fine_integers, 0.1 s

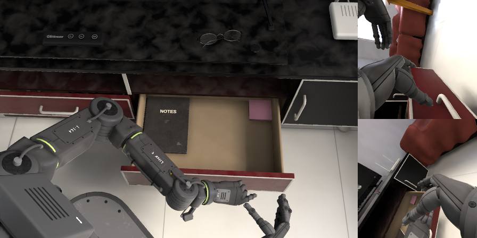R 476 -155 357, 42 90 -7, 87 -42 -24, 81, tips 13 -10 103, 18 89 104, 3 90 105, -11 90 102, -24 88 86. L 485 -70 216, 62 9 -78, -44 87 -25, 61, tips 13 11 103, 13 -89 104, 5 -37 62, -8 -34 56, -18 -33 50. Camera 186 -212 1287, 27 36 -89, 75 -66 -4
47573,-15465,35685,-16404,-7842,-13122,8060,1253,-1035,10329,1775,8899,10427,330,8962,10528,-1055,8990,10218,-2365,8785,8576,48479,-6997,21649,-6680,23761,-1137,6076,1282,1052,10303,1259,-8904,10378,480,-3664,6241,-847,-3366,5576,-1821,-3320,4954

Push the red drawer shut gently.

47569,-15460,35685,-16404,-7849,-13126,8060,1252,-1034,10329,1776,8898,10428,330,8961,10529,-1056,8989,10218,-2365,8784,8576,48674,-6693,21487,-6744,23751,-1170,6106,1274,1044,10294,1263,-8904,10390,478,-3670,6242,-849,-3371,5607,-1804,-3325,4949
